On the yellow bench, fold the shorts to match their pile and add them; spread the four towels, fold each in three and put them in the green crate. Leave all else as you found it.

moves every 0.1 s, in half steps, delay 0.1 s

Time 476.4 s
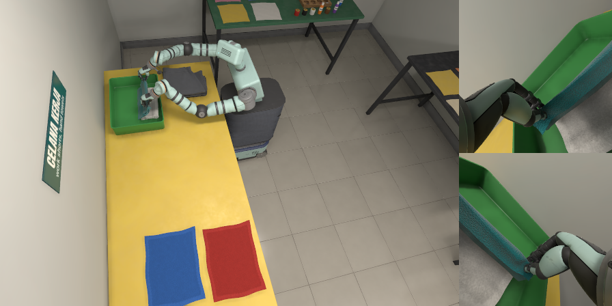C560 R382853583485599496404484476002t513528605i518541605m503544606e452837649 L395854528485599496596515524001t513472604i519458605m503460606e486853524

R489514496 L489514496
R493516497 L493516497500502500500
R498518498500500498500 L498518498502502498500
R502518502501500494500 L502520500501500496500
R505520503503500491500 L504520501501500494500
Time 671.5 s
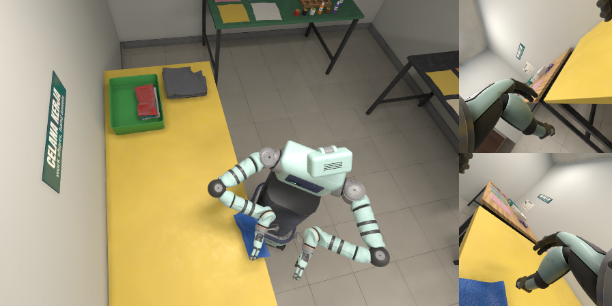C560 R563858307481586453468450420060t513503604i518576605m503576605e512813375 L615858286482587454532549581060t513497605i517425605m503424605e697809299

hold
B499502497
B498506489
B496512479
L504496501498500502500 B494519469
B492524460
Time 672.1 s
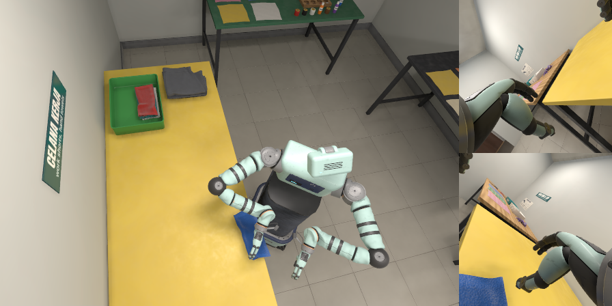C560 R562858309480587454465450421060t513503604i518576605m503576605e514813379 L613858287481587455535549580060t513497605i517425605m503424605e696808297

B491529452
B490534445
B489538438
B489541432
B488543428
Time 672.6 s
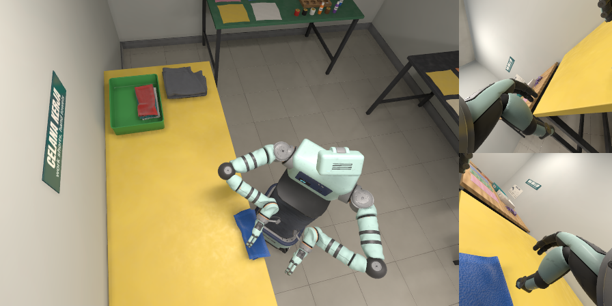C560 R560858324471586459450450429060t513503604i518576605m503576605e527813401 L606858291471586459549550571060t513497605i517425605m503424605e689809285

B487545425
B487547423
B488547422
B488547422
B487546424
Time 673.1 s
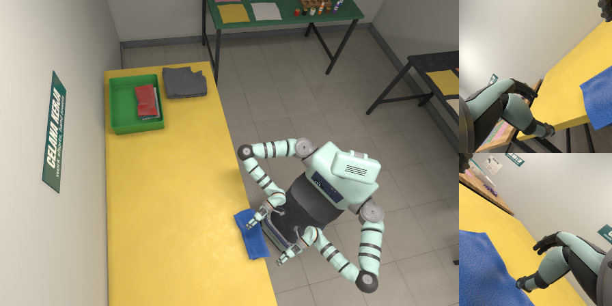C560 R563858345460586469432450447060t513503604i518576605m503576605e553813429 L597858301460586469568550553060t513497605i517425605m503424605e674809271

B487543428
B489541432
B490538438
B490533444
B491529452
